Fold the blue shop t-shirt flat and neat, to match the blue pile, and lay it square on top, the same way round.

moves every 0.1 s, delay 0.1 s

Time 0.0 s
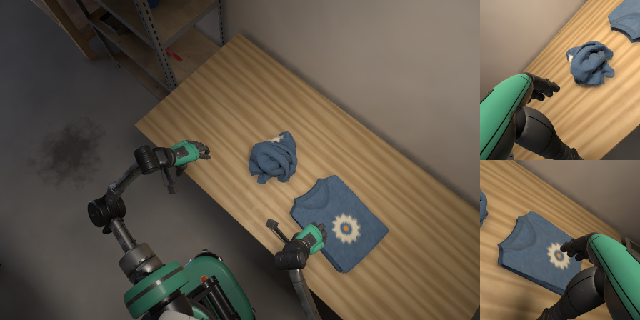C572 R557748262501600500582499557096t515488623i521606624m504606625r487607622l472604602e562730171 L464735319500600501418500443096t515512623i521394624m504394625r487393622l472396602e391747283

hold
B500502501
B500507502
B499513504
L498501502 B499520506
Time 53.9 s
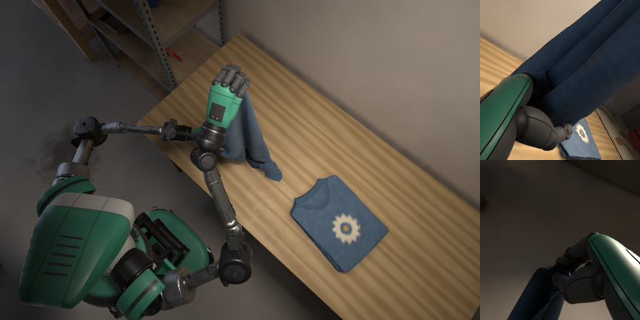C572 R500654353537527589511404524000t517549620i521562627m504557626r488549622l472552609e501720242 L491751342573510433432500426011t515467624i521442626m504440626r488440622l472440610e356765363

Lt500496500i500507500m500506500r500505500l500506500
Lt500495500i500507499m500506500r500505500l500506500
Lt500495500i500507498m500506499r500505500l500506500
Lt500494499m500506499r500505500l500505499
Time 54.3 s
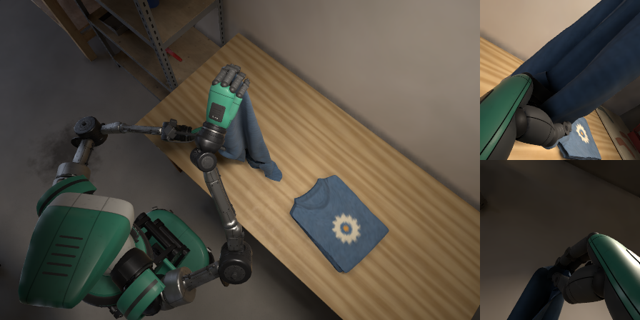C572 R500653353537527589511404524000t517549620i521562627m504557626r488549622l472552609e501720242 L491751342573510433432500426001t515464625i521448626m504447626r488446622l472447610e356765363

Lt500493498m500502498r500506500
Lt502475490i498515494m500507496
Lt505460479i497523489m501511494
Lt507453471i498528485m501514493
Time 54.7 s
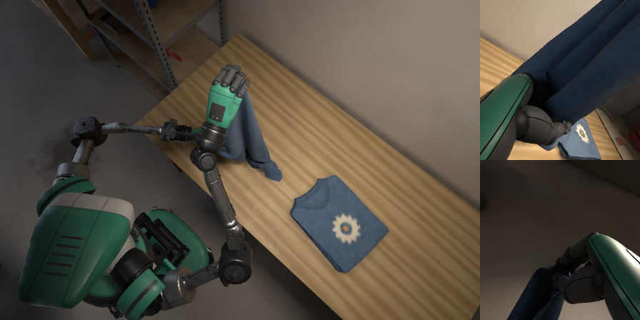C572 R500654353537527589511404524000t517549620i521562627m504557626r488549622l472552609e501720242 L491751342573510433432500426000t514463625i518449626m504450625r487452622l472451609e356765363

hold
hold
Li496529484
Lt506454471m501513493
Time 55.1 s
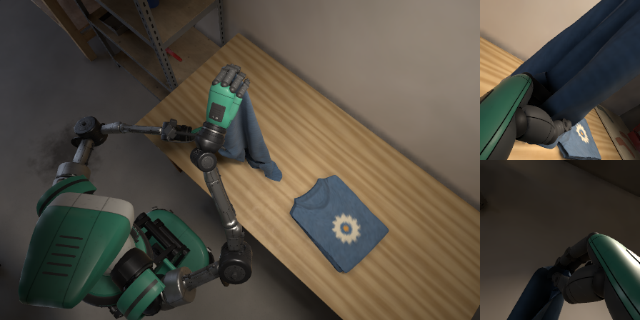C572 R500654353537527589511404524000t517549620i521562627m504557626r488549622l472552609e501720242 L491751342573510433432500426000t516461625i521449626m504451625r488453622l472451609e356765363

hold
hold
Lt506453471
hold
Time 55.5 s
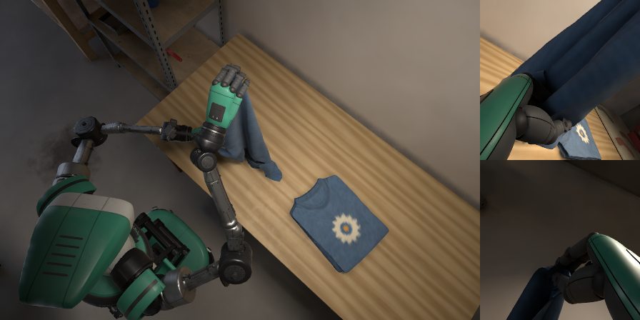C572 R500654353537527589511404524000t517549620i521562627m504557626r488549622l472552609e501720242 L491751342573510433432500426000t516461625i522449626m503452625r488453622l472451609e356765363

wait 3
L495498502502499500500
R500499498 L490496505504498500500
R499500497 L483494508506497501500
R499500496 L478492510508497501500
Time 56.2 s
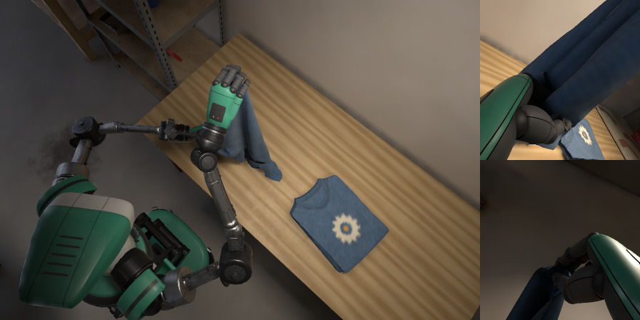C572 R500654353537527589511404524000t517549620i521562627m504557626r488549622l472552609e502720242 L488750344575512434434503425000t516461625i522448626m503452625r488453622l472451609e354765363

R500500496 L473489513510497501500
R502500495 L471487515511497501500e470480500
R502500495 L471485515512496502500e470479498
R502501494 L473485515512496502500e472481497
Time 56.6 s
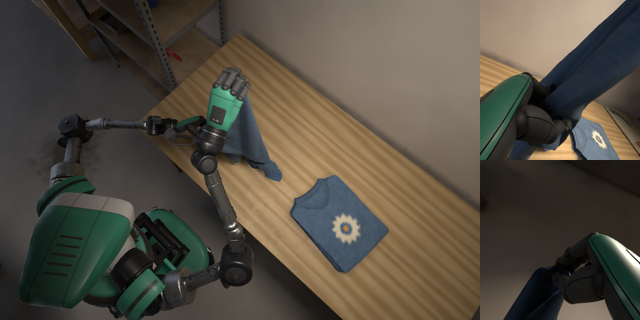C572 R500654351537527589511404524000t517549620i521562627m504557626r488549622l472552609e502720241 L477746350577522441438512423000t517461625i522448626m503452625r488453622l472451609e344760363

R501500494 L474483515512496502500
R502502494 L476484515512496502500
R502499493 L478481515512496501500
R503500493499501500500 L480481515512496501500m502512493
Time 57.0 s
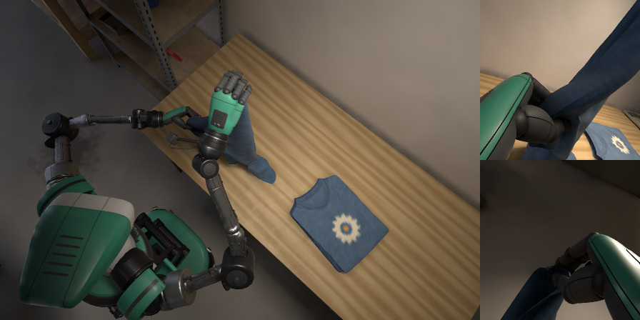C572 R501654349537527589511404524000t517549620i521562627m504557626r488549622l472552609e503721239 L467740357580534451442524422000t517461625i522448626m503453625r488453622l472451609e333753361

R504500492497501500500 L481479516513495502500
R504501491497501501500 L481478516513495502500
R505500490497502501500 L482475515513496502500
R505500490497502501500 L482474515513496501500
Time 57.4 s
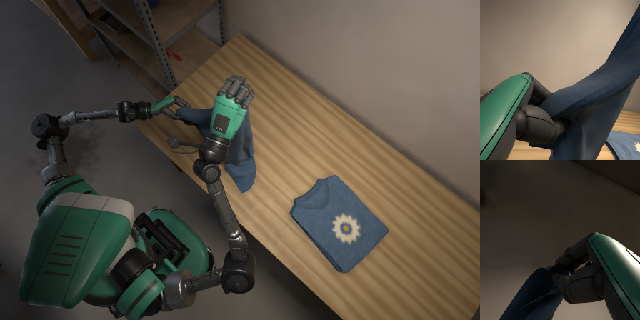C572 R503655345538530588512405527000t517549620i521562627m504557626r488549622l472552609e504721236 L459732364582544463446537424000t517461625i522448626m504452625r488453622l472451609e326749359

R506500489497502501500 L483472515513495501500
R506501489497501502500 L483472516513495502500
R506500489497501501500 L485470515513495502500
R506500489497502501500 L485470515513495502500
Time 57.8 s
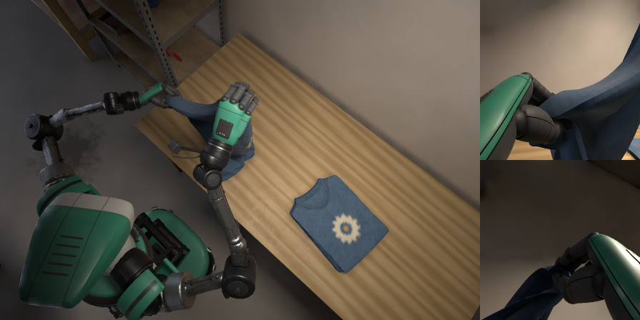C572 R505656341539534585515406531000t517549620i521562627m504557626r488549622l472552609e504720233 L452721371583551478450549429000t517461625i522448626m504452625r488453622l472451609e323746357

R505500489497502501500 L486469514513495501500
R504501490497501501500 L487469513513495501500e499489499
R505501491497501501500 L488468512513495501500e502490500
R505501491497502501500 L489468511514495502500
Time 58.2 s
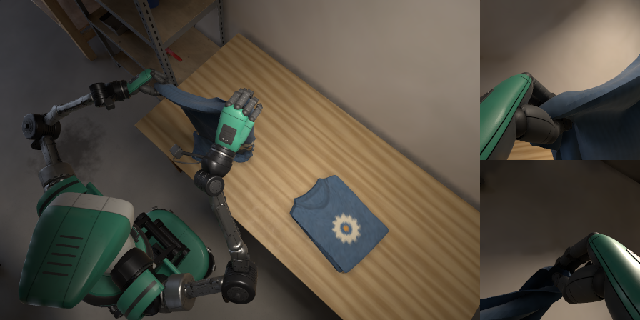C572 R507656337541538583516408534000t517549620i521562627m504557626r488549622l472552609e505719230 L447709377583556493454561435000t517461625i522448626m504452625r488453622l472451609e323742357

R503501493497502502500 L490470510513496502500
R502501494497501502500 L491469510513496501500
R501501495498501501500 L492469510513495501500
R501502495498501501500 L494469509513495502500
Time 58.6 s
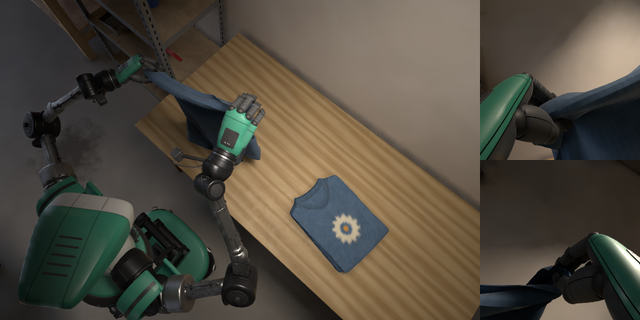C572 R509657334541542581519409538000t517549620i521562627m504557626r488549622l472552609e505718228 L443696382581558509456571445000t517461625i522448626m504453625r488453622l472451609e325739358

R501503495498500501500 L495468509513495502500
R501503495498500501500 L496468510512495501500
R500503496498500501500 L497468510512495501500e513488502
R499503497497500501500 L498467510512495501500e512486501
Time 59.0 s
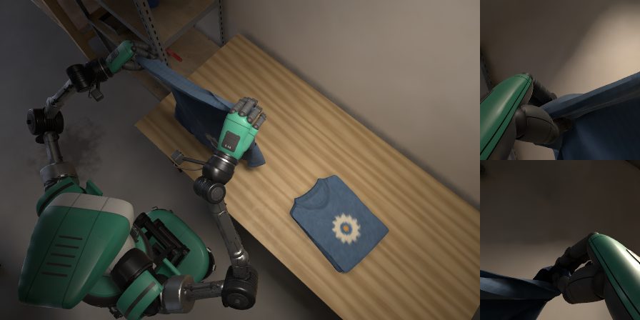C572 R509659332541545579521411540000t517549620i521562627m504557626r488549622l472552609e505718226 L441683387579557525458578455000t517461625i522448626m504453625r488453622l472451609e330736359

R499504497 L499466510513496501500
R500506497498500501500 L500468510513496501500
R500504497498500501500 L501469509512496501500
R500503497 L501474507510496501500
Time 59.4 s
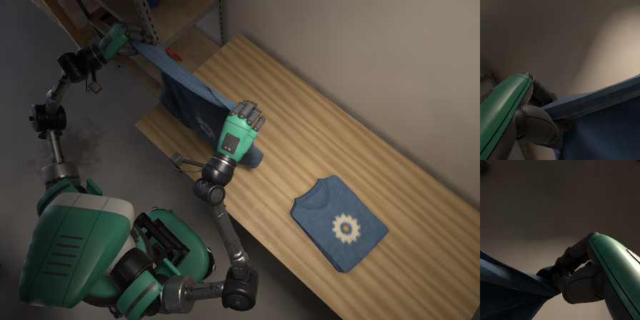C572 R509661331541548578522412543000t517549620i521562627m504557626r488549622l472552609e505719226 L440670391576553539458584467000t517461625i522448626m504453625r488453622l472451609e336730360

R500502498 L500479504507497500500
R499502499499500500500 L500485503505497500500
L500492502
hold
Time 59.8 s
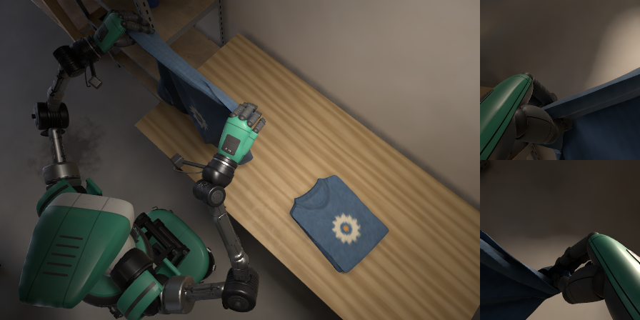C572 R509662331541550577522413544000t517549620i521562627m504557626r488549622l472552609e505719225 L441662393573550547458587473000t517461625i522448626m504453625r488453622l472451609e341726360

L499499500501500500500
hold
R500499499 L500499499
hold
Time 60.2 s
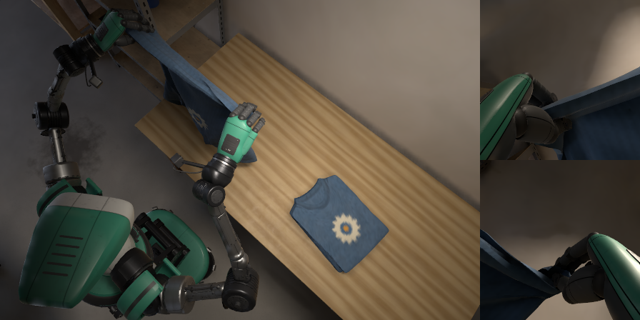C572 R509662331541550577522413544000t517549620i521562627m504557626r488549622l472552609e505719225 L441662394573550547458587473000t517461625i522448626m504453625r488453622l472451609e341726360

hold
hold
L500500499
hold
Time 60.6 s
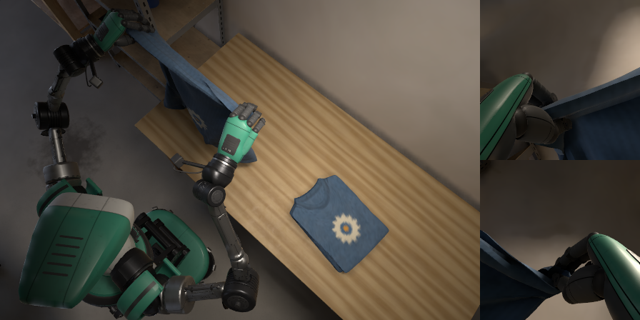C572 R509662331540550577522413544000t517549620i521562627m504557626r488549622l472552609e505719225 L441662394573549547458587473000t517461625i522448626m504453625r488453622l472451609e341726360

hold
hold
hold
hold
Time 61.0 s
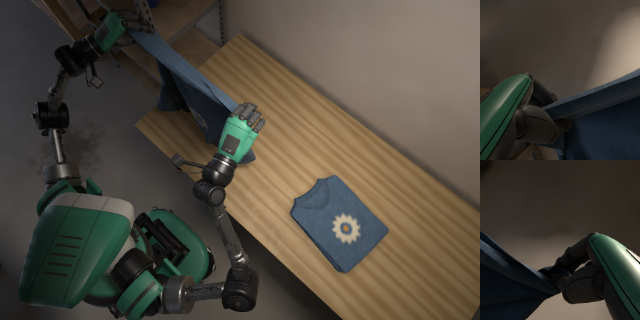C572 R509662331541550577522413544000t517549620i521562627m504557626r488549622l472552609e505719225 L441662393573549547458587473000t517461625i522448626m504453625r488453622l472451609e341726360

hold
hold
hold
hold
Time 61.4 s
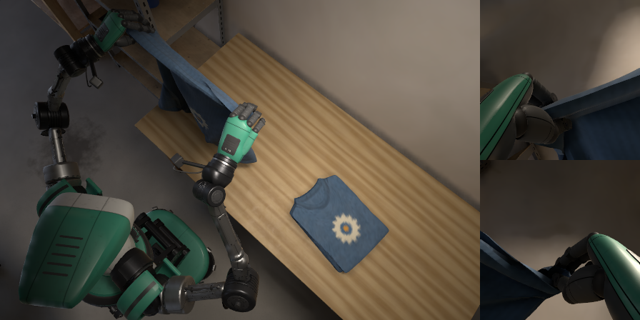C572 R509662331541550577522413544000t517549620i521562627m504557626r488549622l472552609e505719225 L441662393573549547458587473000t517461625i522448626m504453625r488453622l472451609e341726360

hold
hold
hold
hold
